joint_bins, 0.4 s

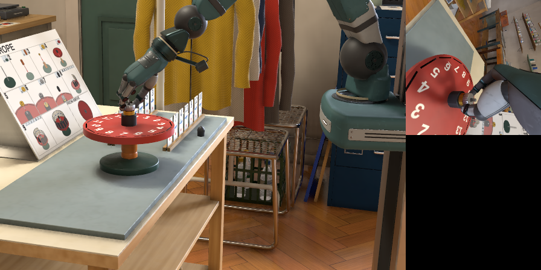R joints -19 21 111 2 -42, 616 184 162, 37 -30 -88, 62 78 0, 11, tips 16 28 124, 15 65 125, 6 44 68. Torso joints 600. Camera 363 1689 541, 5 -96 -28, -100 -6 2

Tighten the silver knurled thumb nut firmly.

130 131 118 145 155 0 128 128 128 128 128 128 128 128 125 128
